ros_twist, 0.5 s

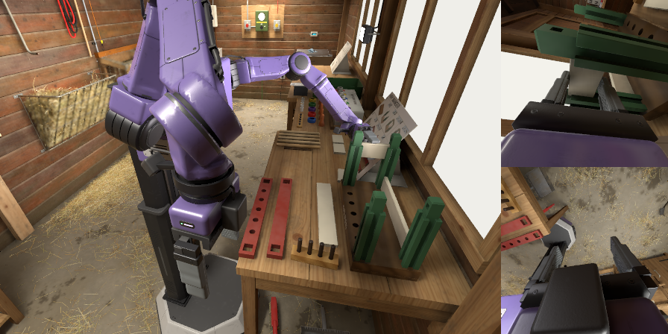R 366 -459 328, 0 0 -100, 0 -100 0, 94. L 626 245 189, 38 -93 -1, 0 1 -100, 55. Base. Camera 505 -679 638, -30 80 -53, 94 34 -2

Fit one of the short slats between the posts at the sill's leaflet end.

right_twist: {linear: {x: 0.000, y: 0.000, z: 0.000}, angular: {x: 0.00, y: 0.00, z: 0.00}}
right_gripper: {position: 0.094}
left_twist: {linear: {x: 0.001, y: 0.000, z: -0.142}, angular: {x: 0.00, y: 0.00, z: 0.00}}
left_gripper: {position: 0.045}
cmd_vel: {linear: {x: 0.000, y: 0.000}, angular: {z: 0.000}}
